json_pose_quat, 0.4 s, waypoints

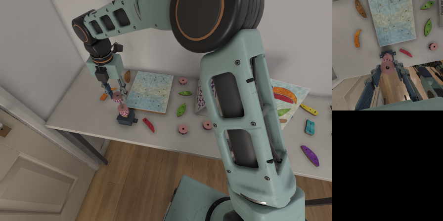R 275 521 201, 0 0 -100, 29 -96 0, 45. Base. Camera -17 165 721, 49 23 -84, 43 -90 0
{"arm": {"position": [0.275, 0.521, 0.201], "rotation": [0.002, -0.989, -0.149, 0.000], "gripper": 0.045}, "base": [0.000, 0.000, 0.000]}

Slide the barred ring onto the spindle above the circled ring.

{"arm": {"position": [0.275, 0.521, 0.154], "rotation": [0.003, -0.989, -0.149, 0.000], "gripper": 0.039}}
